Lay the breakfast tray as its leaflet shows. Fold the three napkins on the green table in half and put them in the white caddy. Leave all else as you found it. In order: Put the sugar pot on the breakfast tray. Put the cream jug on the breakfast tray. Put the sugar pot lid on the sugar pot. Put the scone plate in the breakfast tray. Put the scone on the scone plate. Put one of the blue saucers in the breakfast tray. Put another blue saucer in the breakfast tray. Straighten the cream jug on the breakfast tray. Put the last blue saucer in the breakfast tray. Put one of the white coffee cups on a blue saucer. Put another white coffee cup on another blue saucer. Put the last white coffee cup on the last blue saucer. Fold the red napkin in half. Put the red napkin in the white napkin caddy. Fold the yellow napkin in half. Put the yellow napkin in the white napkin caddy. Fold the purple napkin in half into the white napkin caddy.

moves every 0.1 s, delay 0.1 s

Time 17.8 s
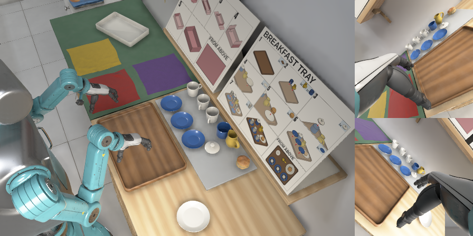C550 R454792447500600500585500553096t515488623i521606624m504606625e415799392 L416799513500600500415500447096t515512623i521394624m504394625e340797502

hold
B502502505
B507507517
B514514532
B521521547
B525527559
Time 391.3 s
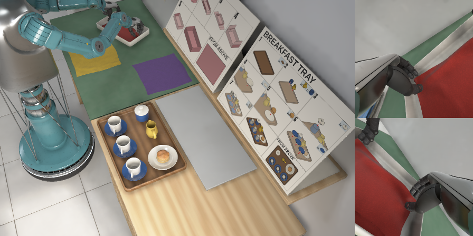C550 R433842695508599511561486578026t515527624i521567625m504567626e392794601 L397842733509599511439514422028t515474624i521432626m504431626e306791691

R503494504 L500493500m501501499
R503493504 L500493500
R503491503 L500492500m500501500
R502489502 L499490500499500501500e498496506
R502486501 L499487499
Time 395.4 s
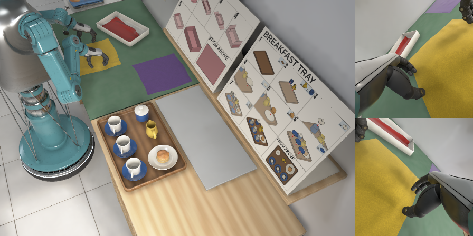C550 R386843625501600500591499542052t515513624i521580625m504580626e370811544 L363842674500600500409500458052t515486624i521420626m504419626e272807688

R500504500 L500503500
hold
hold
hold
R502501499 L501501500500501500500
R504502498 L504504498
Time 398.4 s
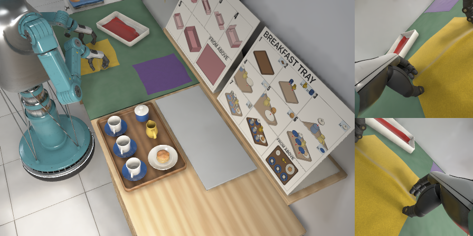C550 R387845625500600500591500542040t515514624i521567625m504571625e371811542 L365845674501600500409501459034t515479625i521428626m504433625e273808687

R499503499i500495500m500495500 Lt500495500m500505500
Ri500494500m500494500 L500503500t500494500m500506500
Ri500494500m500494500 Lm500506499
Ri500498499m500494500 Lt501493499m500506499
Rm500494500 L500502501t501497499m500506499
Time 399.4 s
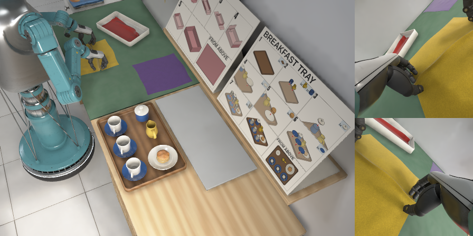C550 R387846625501600500591499542026t515519624i521560625m504560625e371811542 L364845674500600500409500459024t515476624i521428625m504447625e273808687

Rt501517497 L500503500m500505500
Rt501512497i500494498m500495499 Lt500497500m500501500
Rt501507498i500496499m500496500 Lt501490498i500504499m500502498
R500501500t500505499i500496499m500496500 Lt502484497i500508499m500504498
R500502500t500505499i500495499m500496499 Lt502481495i500510498m501505497
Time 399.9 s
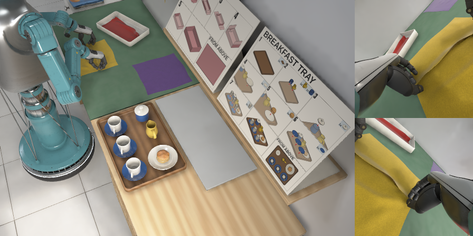C550 R387846625500600500591500542001t516535621i521550622m504552623e370811542 L364846673500600500409500459019t515475624i521430625m504451624e273808687

R500503500t500507499i500494499m501496499 L501502501t502484496
Ri499494499m501496500 Lt501490497i500505499m500503499
Rt500509498i499494499m500496500 L500501500
R500503500t500510497i499493498m500495499 L500502500t500496499i500502500m500503500
Rt501511497i500492498m500495499 L500503500i500502500m500504500
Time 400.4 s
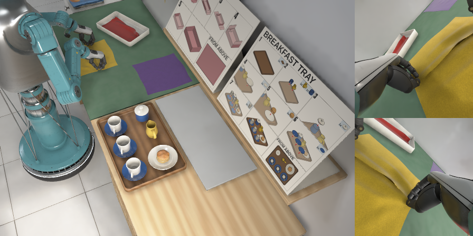C550 R387846625500600501591499542000t516534623i520548624m504549624e370811542 L364846674500600500409501459000t517458620i521440623m504455623e273808686

Rt501512496m500495498 Lt500496500i500503500
R499503499t501513496i500492497m500495498 L499504500t499496499
Rt501513496m501494498 Lt499496499i500503499
L498503500t499496499
R500500500t502510497 L500500500500500500500t498506504i500498502m500496502
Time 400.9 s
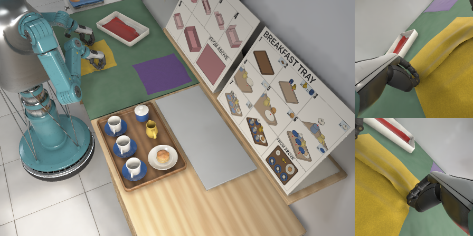C550 R387846625500600500591500542000t515537622i522545624m505544623e370811542 L365846674501600500409501459000t517455620i521443623m504458623e273808686

Ri498493497 Lt498506504
Lt498504503i500499502m500496502
Rt502510497 Lt499500502i500502501
Rt502511497i498492496 Lt499499502i500503501
Rt502510497 Lt498508501i500501500m500486501
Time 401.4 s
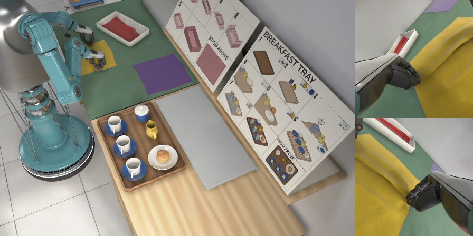C550 R387846625500600500591500542000t515538622i522545624m505543623e371811542 L365845674501600501409501459000t517456624i521443625m504455624e273808686

R500500501t501503499i499500500m499506501 L500501500t498516500i500495500m499481501
R500499501t500492501i499515502m499517502 L500501500t498524499i500487499m499476503
R500497500t500484502i500522502m499526503 L499498500t499529498i500485500m500484500
R500496500i500525501m500518501 L499496500499500501500t499525498i500490500m501490500
R500495500i499517499m500514500 L500495500t500510499m501494499
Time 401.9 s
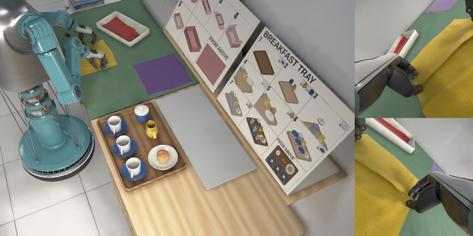C550 R387845625500600500591500542019t515528624i522561626m504563626e371811542 L365845674501600500409501459034t515480623i521430625m504431626e273808686

R499496500500499500500i499511499 L500495499t500497501m500498500
R497496499500497500500i500502500m500504500 L496496497500499501500t501492502
R494497499499494501500 L493498495t501493502m500501500
R491498499499491502500i500498500 L492499492499500502500
R489499499499489502500 L491499492t500498500
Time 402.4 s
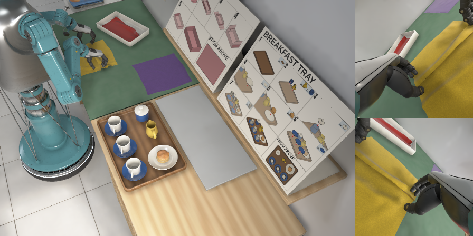C550 R385843624499600499588501547036t515522625i521573626m504572625e371810541 L363843672499600499409499458037t515480624i521428625m504428625e273808686

R488499498499489502500i500499500 L491499492499500502500
R489499498499489501500 L490500492
R490500499499489501500 L491500491499500502500
R490501499499490502500 L492501492
R491501499499492502500 L493501493499500502500
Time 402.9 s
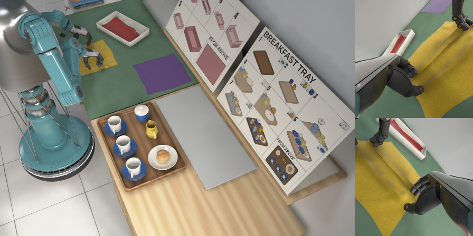C550 R380843623497600497577504564035t515522625i521572625m504572625e374808538 L358843668496600498409495458035t515479624i521428625m504428625e271809685

R494503499499494501500 L495503495
R496504499499496501500 L496504495
R496504499499496501500 L497504496500500501500
R497503500 L498503498
R498502500500498500500 L499502499
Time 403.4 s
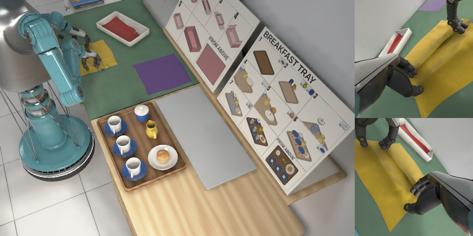C550 R377844623496600495571506570035t515522625i521572625m504572625e375807537 L356844665494600497409494458035t515479624i521428625m504428625e270810683

hold
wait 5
R500500501
hold
hold
hold
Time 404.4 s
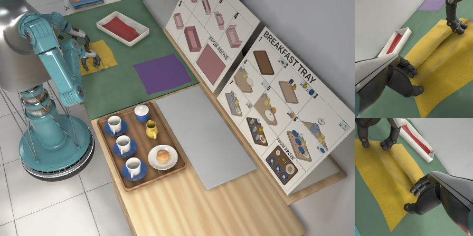C550 R376844623496600495570506571035t515522625i521572625m504572625e375807537 L355845665494600497409493458035t515479624i521428625m504428625e269810683

hold
R500501500 L500501500
R500502500 L500502500
R500503500 L500503500
hold
R500502499 L499503500
R500503499
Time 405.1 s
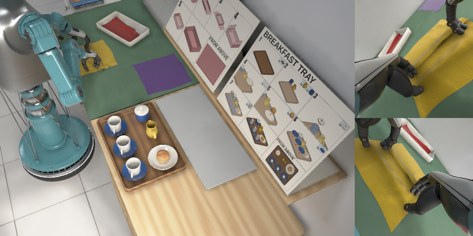C550 R376845623496600495570506571035t515522625i521572625m504572625e375807537 L356845665494600497409494458035t515479624i521429625m504428625e269810683

L499502499
Li500499500
hold
Lm500499500
Ri500501500 L500502500
Li500499501
R498502499 L499502499
R495502497 L495502497
R491502495 L490502495
R487502494 L487503494
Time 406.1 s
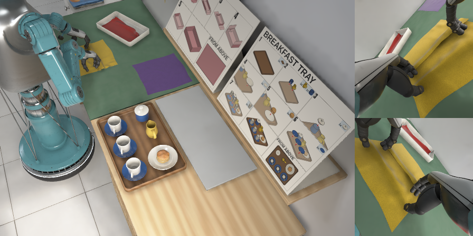C550 R376845623496600496570506571036t515522625i521573625m504572625e375807536 L355845665495600497409494458036t515478624i521427626m504428625e269810683

R486502493 L486503494m500501500
R486502493i500497500 L486503493i501505499
R486502494i500496500 L486503493i500506499
R486502494i500495500 L486503493i500507499
R487502494 L487502494i500506499
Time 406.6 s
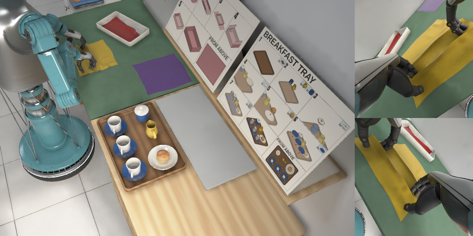C550 R370845620496600496570505571037t515522625i521575626m504572625e371807534 L349845662495600497409494458037t515478624i522425626m504428625e264811682

R490502495i500495500 L489502495i500506499
R493503496 L492502497i500505499
R496503497i500495499
L498502499
Li499500500
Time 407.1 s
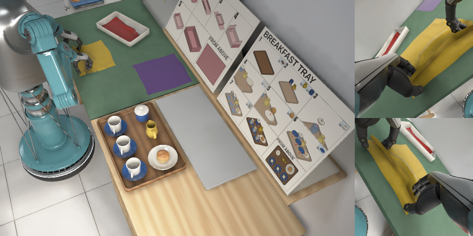C550 R366845619496600496570505571036t515522625i521573626m504572625e369807532 L345845660495600497409494458034t515478624i521431625m504428625e260811681

Li500497500
hold
R499501499 L499500500
R499498499i501497499 L499497500i500499501
R499493499500501500500 L500492500
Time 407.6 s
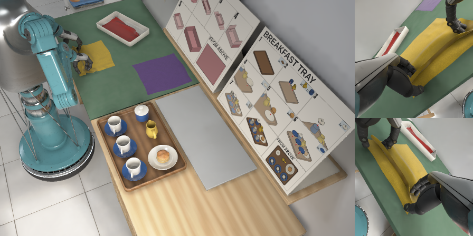C550 R366845618496600496570506571034t515522625i521569625m504573625e369807532 L345845660494600497409493458035t515478624i521429625m504428625e260811681

R500488500i500502500 L501487500500500499500
R501490500500501500500i500504501 L502485502
R501495501500501500500 L504485504501500498500
L504489503
R500500500 L502495501
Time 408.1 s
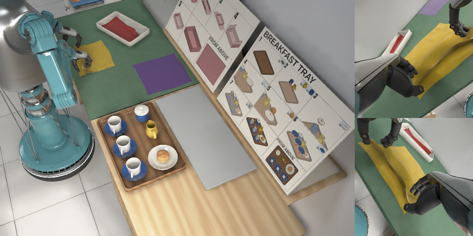C550 R366841618496600496571506570035t515522625i521571625m504572625e368808533 L346839661496600498409496458035t515478624i521429626m504428625e262811682

hold
L500500500
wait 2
R501498501499499501500 L502499501
R504496501498499501500 L504499503500500499500
R508494502498500502500 L507498506501499498500
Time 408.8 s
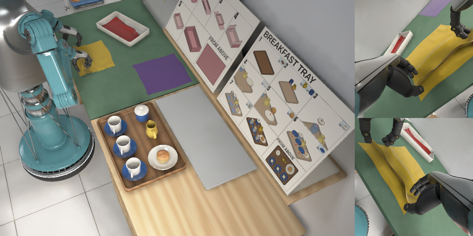C550 R366841618495600495570507571035t515522625i522572625m504572625e368808533 L347838661496600498409496458035t515478624i521429626m504428625e263811682

R511493503498501502500 L509498509501499498500e505497506
R514494504499504501500 L512498511501499498500
R516496504501508499500e505501507 L513500512501499498500
R517498503502511497500e501502505 L513502511
R516501502503513496500 L512504510500500499500
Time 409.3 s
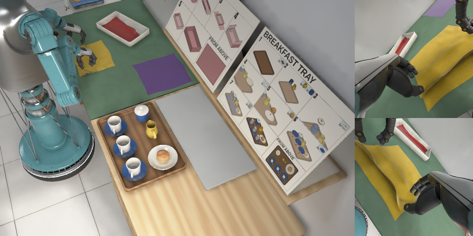C550 R373838620494600495576508565035t515522625i522572625m504572625e371809537 L352837666500600500410500457035t515478624i521429626m504428625e266809685

R513504502503514496500 L509506507500500499500
R510505502503513496500 L506508505
R507507502502511496500 L503510503
R505508501501508497500 L502510502
R503510501500505499500 L501509501
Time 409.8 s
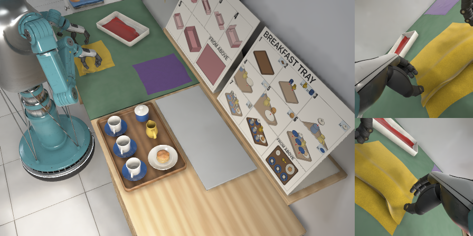C550 R378840621499600500588501548035t515522625i522572625m504572625e367811539 L356840669501600500410500457035t515478624i521429626m504428625e267809685

R501509500500503500500 L500508500
R500507500 L500506499
R500505500 L500504500
L500502500
R500501500
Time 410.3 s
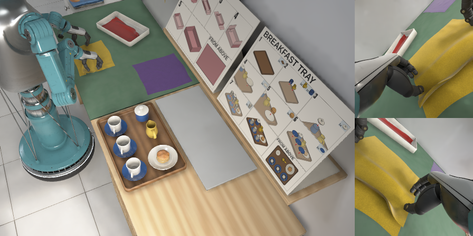C550 R379844621500600500590500544035t515522625i522572625m504572625e365811539 L356844669501600500410501457035t515478624i521429626m504428625e266810684

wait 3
L500501500
R500501500 L500502500
R500503500 L500503500
R500503500 L500503500
R500503500 L500503500
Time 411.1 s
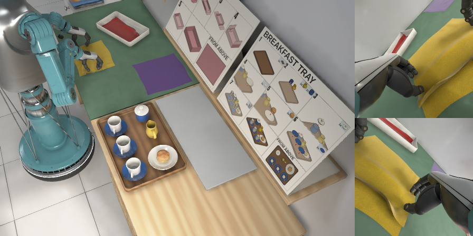C550 R379845621500600500590500544035t515522625i522572625m504572625e365811539 L356845669501600500410501457035t515478624i521429626m504428625e266810684

R500503500 L500503500
R500503500 L500503500
R500503500500501500500
Li500499500
hold
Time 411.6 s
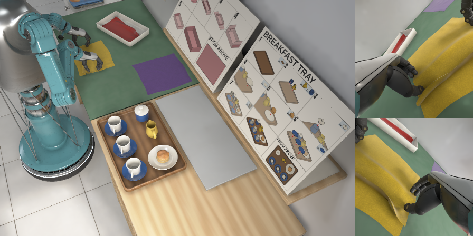C550 R379845621500600500590500543035t515522625i522572625m504572625e365811539 L356846669501600500410501457035t515479624i521429626m504429625e266810684

Lt500499500
L500503500
Lm500499500
hold
Li500499500
Rt501504500i500497500m500497500 Lt500497500i500503500m500503500
R499503499t501506500i500495500m500495500 L498503499t500495500i500505500m500504500
R498502498 L497502499m500504500
R497502498t501506500i500495500m500495500 L496502499t500495500i500506500m500504500
R497503499t500506500i500495500m500495500 L496503498t500496500i500501499m500504500
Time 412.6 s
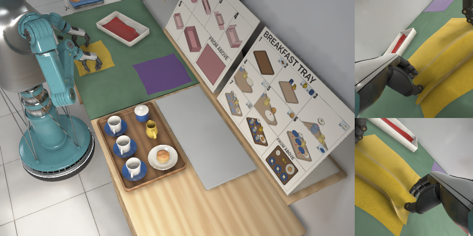C550 R378845621500600500590500543027t515525625i522567625m504568625e364811538 L356845669501600500410501456029t515475624i521429626m504432625e265810684

R497502499t500506500i500495500m500495500 L496503498t500496500m500504500
R497502498t500506500i500495500m500495500 L496503498t500496500m500505500
R497503498t501507500i500494500m500495500 L496503498t500496500
R497503498t500507499i500494500m500495500 L496503498t500496500i500499500m500505500
R497503498t500508499i499494500m500495500 L496503498t500497500m500505500
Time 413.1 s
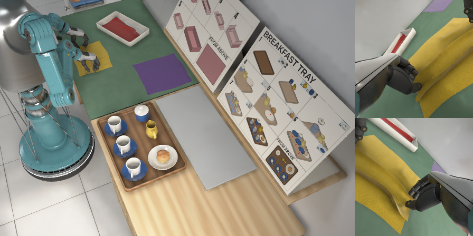C550 R377845620500600500590500543014t515531625i522560626m504560625e363811538 L354845668501600500410501457020t515469624i521430625m504437625e264810684

R497502498t500507500i500494500m500495500 L496503498t500497500m499500500
R497502498t500506500i500493500m500495500 L496503498t500497500i500499500m500498500
R497503498t500507500i500492499m500494500 L495503498
R498503499t500509499i500492498m500494499 Lt500498500
Rt500509499m500498499 Lt500498500i500499500
